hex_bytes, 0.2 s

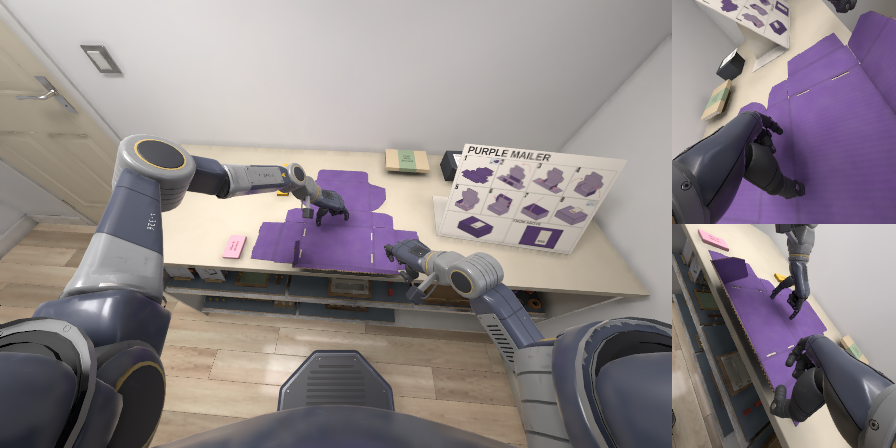R 168 577 268, -5 100 8, -52 -9 85, 18, tips 17 24 106, 17 70 107, 6 43 74, -10 40 66, -21 39 60. L -11 622 466, -1 100 0, -97 -1 -24, 57, tips 15 3 124, 15 -95 125, 6 -44 75, -10 -40 66, -22 -40 59. Base. Head 0 54. Camera 653, 0 81 59, 100 0 0

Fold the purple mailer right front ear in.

80D7F2863800800800CFA80080080080080080080080080080080080080080080080880082280080080068B800800800800800800800800800800800800800800800800800800800800
